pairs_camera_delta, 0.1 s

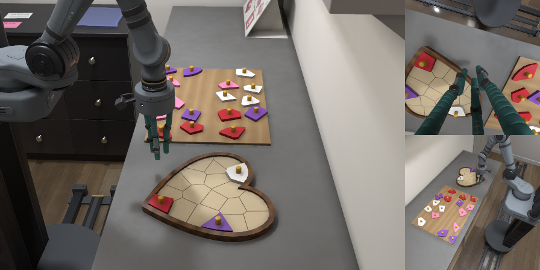R -120 42 1267, 0 83 56, -81 -33 49, 27. Base. Camera 1622, 0 -83 -56

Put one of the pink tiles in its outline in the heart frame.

position x=-6 y=-38 z=+56 rotation rx=+0.4 ry=-0.1 rz=+0.2 | base forward=+0 left=+0 turn_left=+0.0
